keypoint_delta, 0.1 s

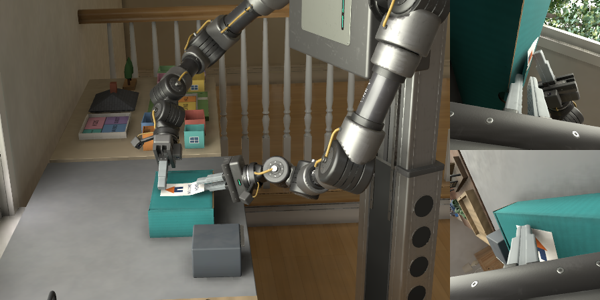R -184 772 1739, -5 66 -75, 4 75 66, 0. L -78 773 1735, -94 24 23, -25 -97 -1, 9. Base. Camera 863, -1 36 93, 100 3 0

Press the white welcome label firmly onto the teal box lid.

R500502500500500500500500500 L503501501499497499502506499 B500500500
